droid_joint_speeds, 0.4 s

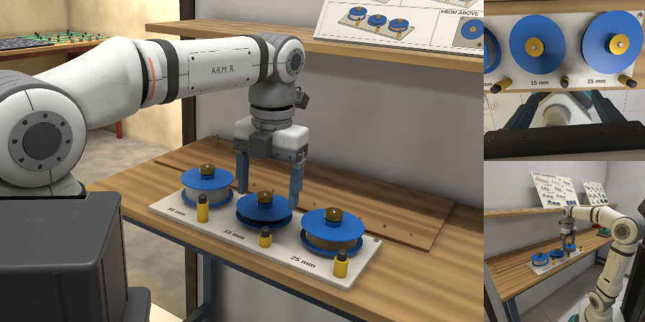R joints 49 -14 106 0 89 -13, 263 -234 106, 0 0 -100, -59 -81 0, 84. Torso joints 121. Base. Camera -397 -123 438, 92 -9 -38, -9 -100 3

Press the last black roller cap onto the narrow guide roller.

[0.00, 0.01, -0.19, 0.00, 0.17, 0.00, 0.00, 0.000, 0.000, 0.000, 0.000]
